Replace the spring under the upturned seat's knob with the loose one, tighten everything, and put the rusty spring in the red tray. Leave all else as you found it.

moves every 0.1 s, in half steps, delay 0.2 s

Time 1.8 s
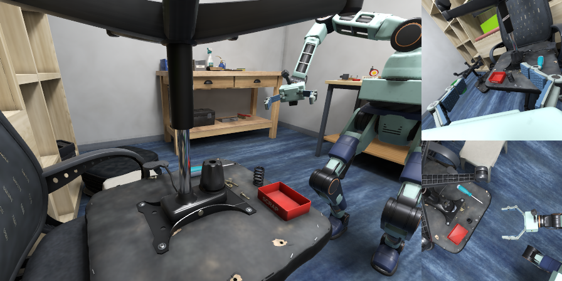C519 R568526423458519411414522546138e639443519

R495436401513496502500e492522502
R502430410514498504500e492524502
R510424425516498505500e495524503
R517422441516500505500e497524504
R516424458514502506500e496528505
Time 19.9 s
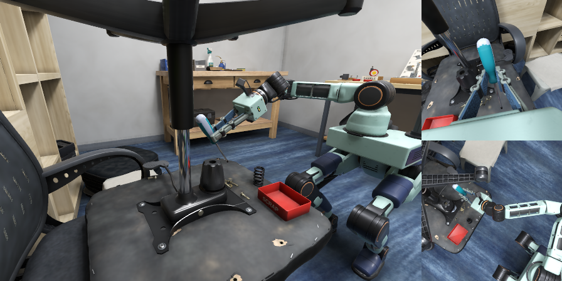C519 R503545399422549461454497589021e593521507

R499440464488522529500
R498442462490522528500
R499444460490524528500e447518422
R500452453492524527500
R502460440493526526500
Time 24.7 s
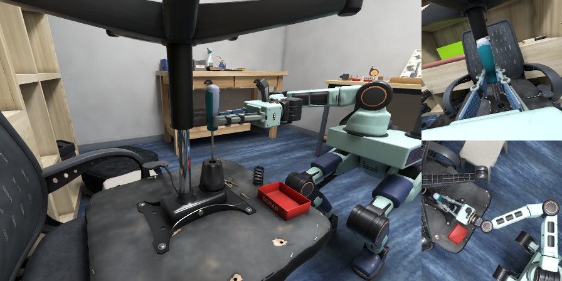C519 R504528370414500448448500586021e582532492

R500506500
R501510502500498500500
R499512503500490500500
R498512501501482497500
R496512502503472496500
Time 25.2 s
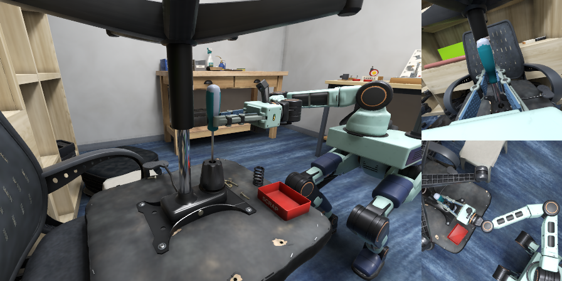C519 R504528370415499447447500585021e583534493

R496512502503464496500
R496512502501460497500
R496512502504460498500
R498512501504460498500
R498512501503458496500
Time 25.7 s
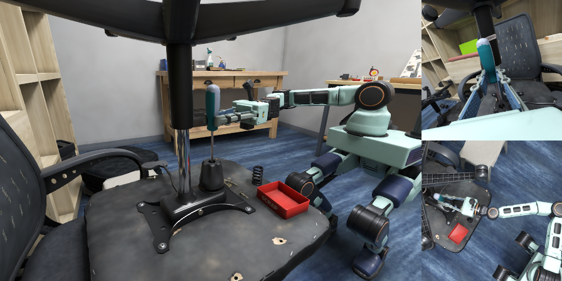C519 R503528371434498425425500566021e589532501

R499512498503458496500
R499512498504460498500
R498512496502460499500
R498512496501460497500
R498512496501458497500
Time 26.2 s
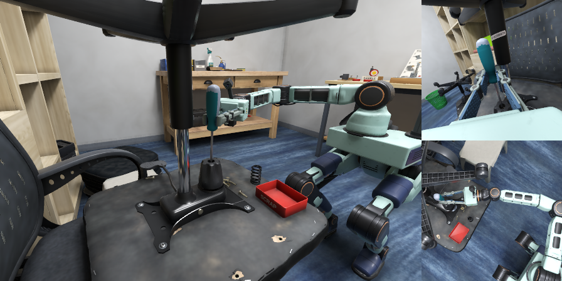C519 R502528372465499406406499535022e589526501

R498512496502460499500
R498512496502466499500
R498512496502472499500
R501512497502482499500
hold
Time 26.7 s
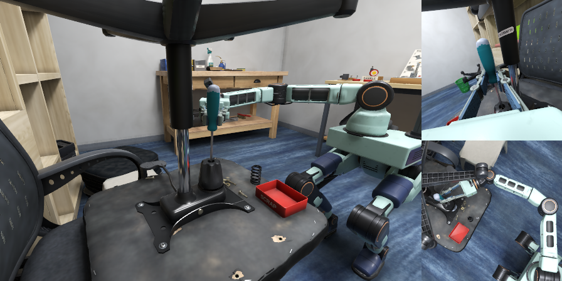C519 R501528372497499400400500503022e579524489

hold
R501512497
R501510497
R501502497
R501492497502500499500
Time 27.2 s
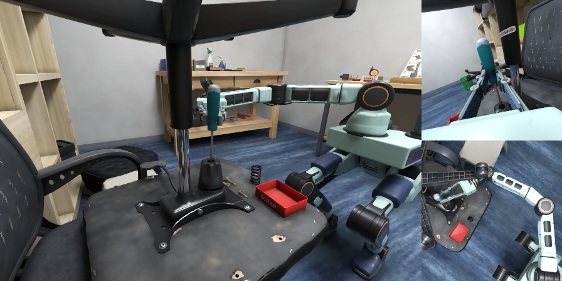C519 R501528371502500400400500498022e577524485

R499488503500516500500e520502534
R499488507498534501500
R499492507498550501500
R504496503498556501500
R507496501498562501500
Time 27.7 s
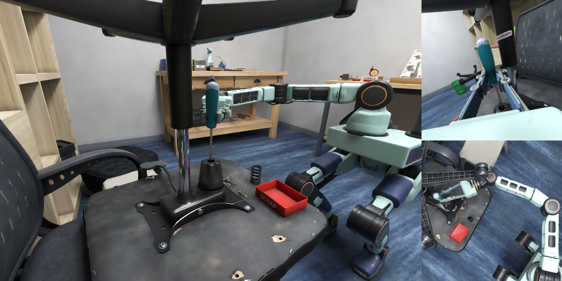C519 R501526372484500401401500516022e581523492

R506496499500564500500
R506496499500564500500
R503498501498564501500
R502498499498564501500e456520446
R501496497500564500500
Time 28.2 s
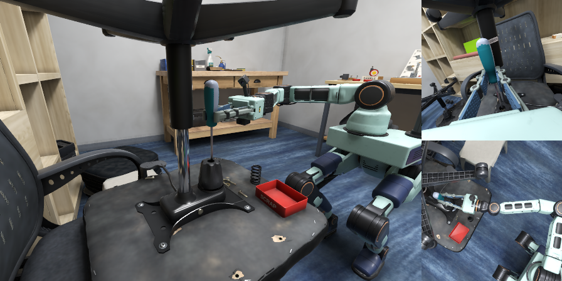C519 R503525372432500427427500568022e590526503

R500496496500564500500
R498496496501562502500
R498496496499558503500
R499496494498552501500
R500498496500538500500
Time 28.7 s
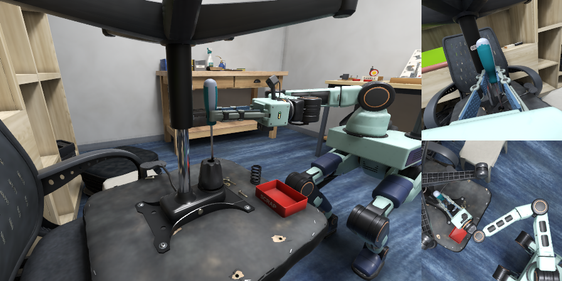C519 R503525371403500476476500597022e574530480

R499498498500520500500
hold
R499500498500500500500
hold
hold
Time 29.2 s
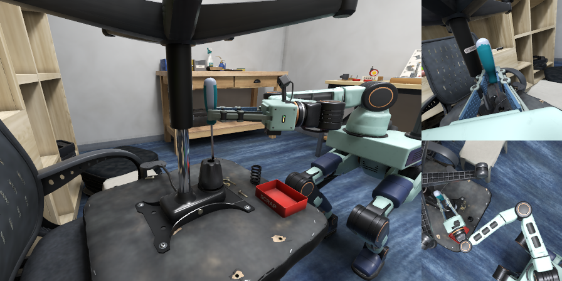C519 R504525370400500499499500600022e568530459

R498510496500508500500
R497520495500514500500
R495518496500512500500
R491506500
R499500498
R505500497
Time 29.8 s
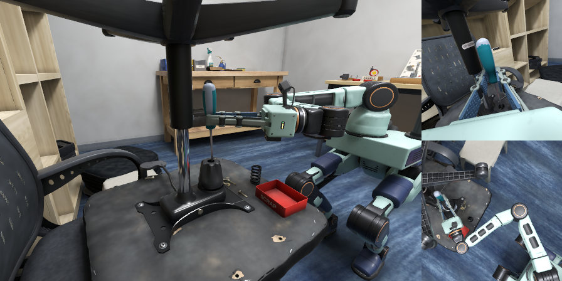C519 R503528370400500506506500600022e567531453

R501500497
R493502499
R497506499
R504512500500498500500
R505508502500490500500
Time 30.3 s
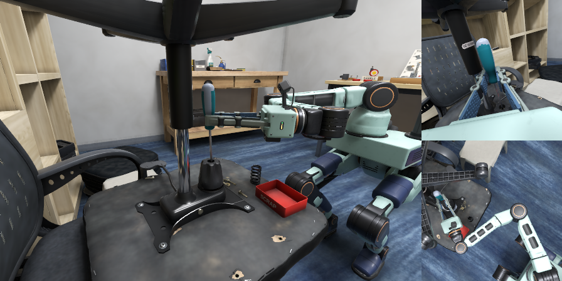C519 R502528369400500507507500600022e567531453

R504508503501482497500e509510547
R501508502501472497500
R503510501503464496500
R505510502503458496500
R507510501503458496500
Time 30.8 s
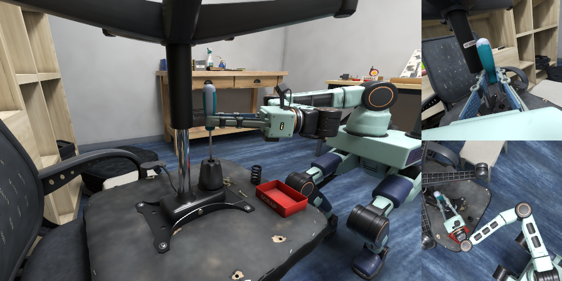C519 R503528370400499495495501600022e569533462

R504510500503458496500
R504510500503458496500
R503512501503458496500
R503512501504458495500
R501512502504458495500
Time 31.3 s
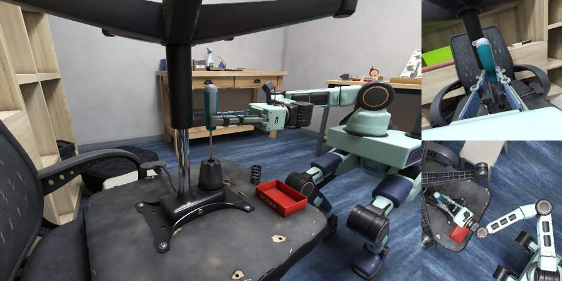C519 R503528371409498459459500591022e579532487

R501512502503458496500
R500512500503460496500
R499512498503460496500
R499514498503460496500
R498514496504460498500
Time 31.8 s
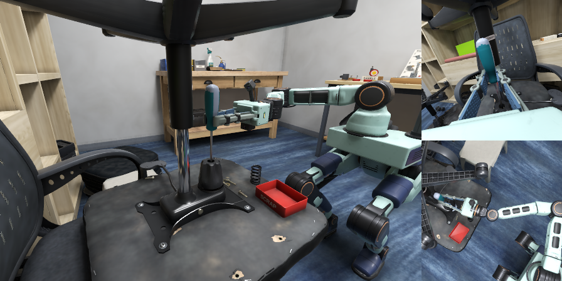C519 R503528371430498428428500570022e589529501

R496514497504460498500
R497514499502460499500
R497514499502460499500
R496514497502460499500
R496514497502460499500
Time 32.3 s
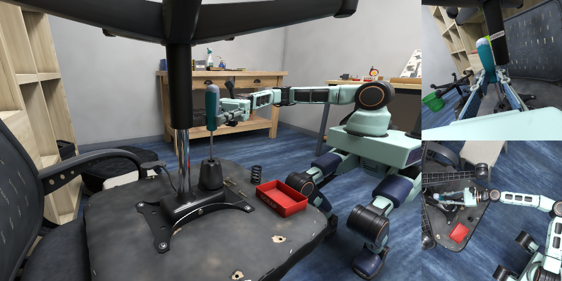C519 R502528371461499408408500539022e589528501

R497514499502460499500
R497514499502464499500e465506442
R499514498502472499500
R501512497502484499500
hold
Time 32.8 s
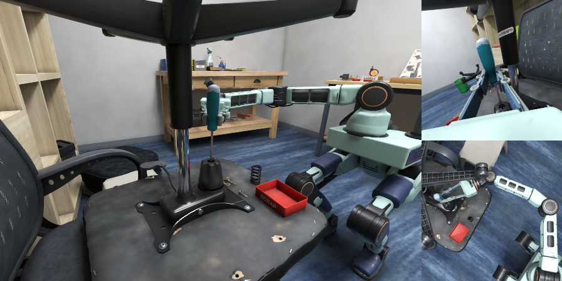C519 R501528372496500400400500504022e579527489

R501512497
hold
hold
R501502497
R501492497502502499500
R500488500497516499500
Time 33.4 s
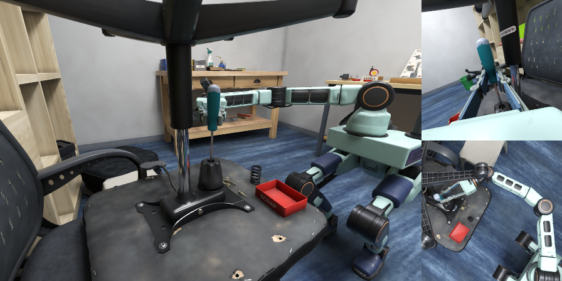C519 R501528372502500400400499498022e577527485

R502488504496534500500
R505496504496548500500
R506498503494558501500
R505498502495562503500
R507496501496564502500
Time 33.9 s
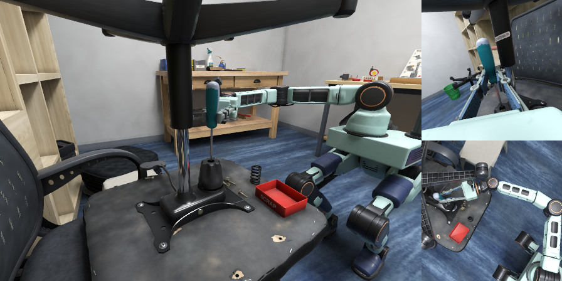C519 R502526372474498404404500526022e584527496

R506496499498564501500e503514501
R504498498499564503500
R501496497500564500500
R499496494500562500500
R496496493502562499500
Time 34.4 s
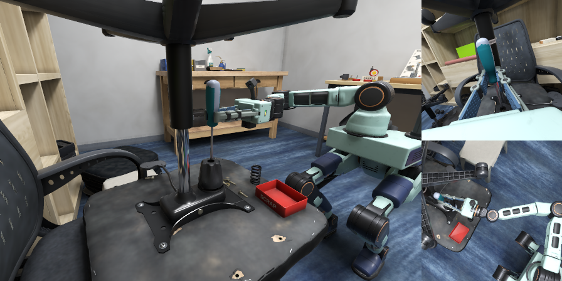C519 R504526371423496436436500577022e589533501

R494498494501564497500
R494498494500558496500
R494498494500552496500
R495496496501538497500
R498496496500518500500
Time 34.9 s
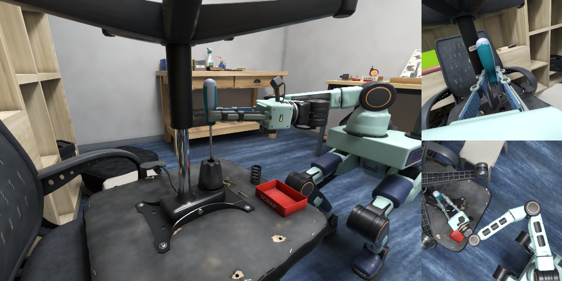C519 R503525370401499486486500599022e572534471

hold
R497500499
hold
hold
R502512499500508500500
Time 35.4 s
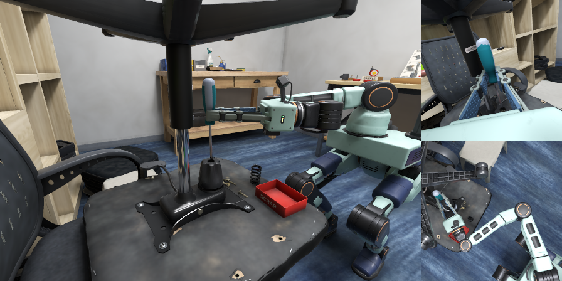C519 R503525370400500499499500600022e568533459

R503520501500512500500
R499516498500508500500
R494506501500504500500
R499502498
R505502497
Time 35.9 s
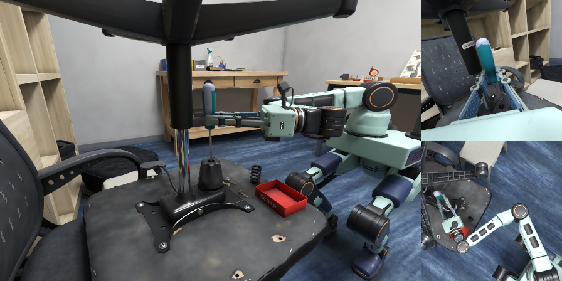C519 R503528370400500504504500600022e567535455

R501502497
R495502498
R497506499
R503508501500498500500
R504506503500490500500
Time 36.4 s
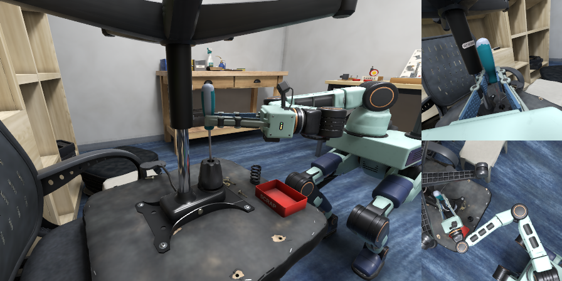C519 R502528369400500505505500600021e567535454

R503506501499482498500
R501506502501472497500
R503506501501464497500
R505508502501462497500
R507508501503460496500
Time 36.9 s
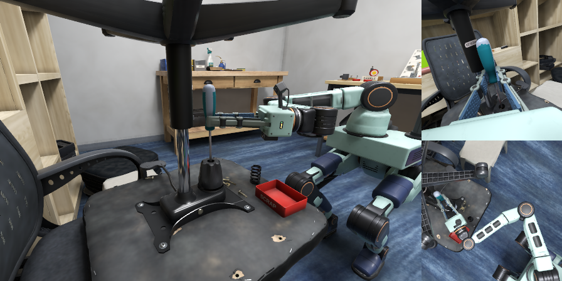C519 R503528370401499489489500599021e569535463

R505508502503460496500
R504508503503460496500
R501508502502458495500
R501510502502460495500
R502510504503460496500
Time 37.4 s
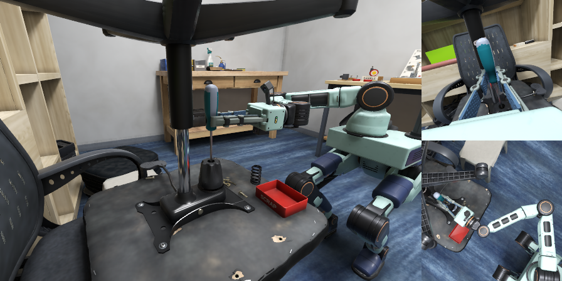C519 R503528370411498455455499590021e579534487

R500510504503460496500
R497510504503460496500
R496510502503462496500
R496512500503462496500
R496512500501462497500
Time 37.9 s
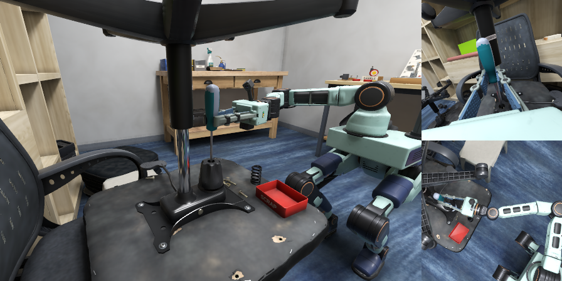C519 R503528371433499426426499567021e589531501

R496512500501462497500
R497512499502462499500
R497512499502462499500
R497512499502462499500
R497512499502468499500
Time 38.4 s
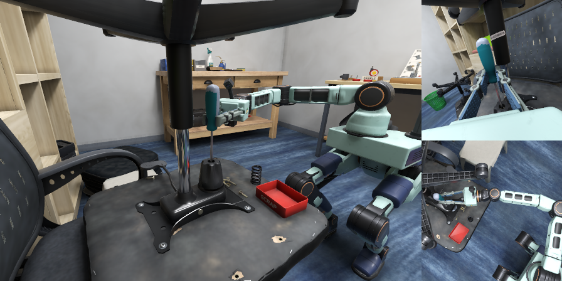C519 R502528371464499407407499536021e589527501

R497512499502474499500
R497512499502486499500
hold
hold
R499502498
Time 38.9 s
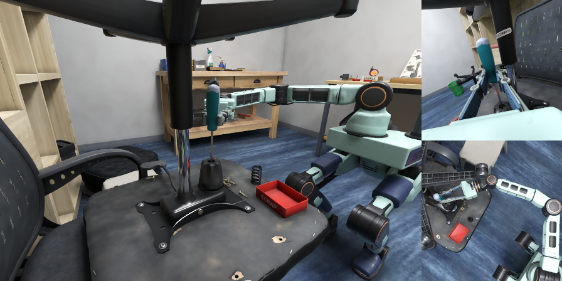C519 R502528371485500401401500515021e582525494

R499494498502502499500
R501490497500516500500
R501488497498536501500
R503494496498548501500
R504496498498556501500
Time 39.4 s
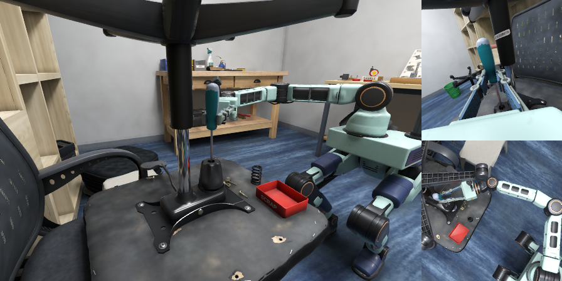C519 R502527371476500403403500524021e584523496

R504496500498560501500e515522515
R503498501498562501500e494514492
R501498497499562503500
R500496496499562503500
R499496498500564500500
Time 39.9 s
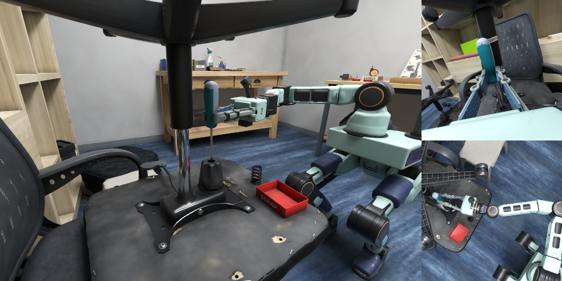C519 R503526370429499430430500571021e589527501

R496496497500566500500
R497496495500566500500
R497498495500564500500
R498498496500558500500
R498498496498552501500
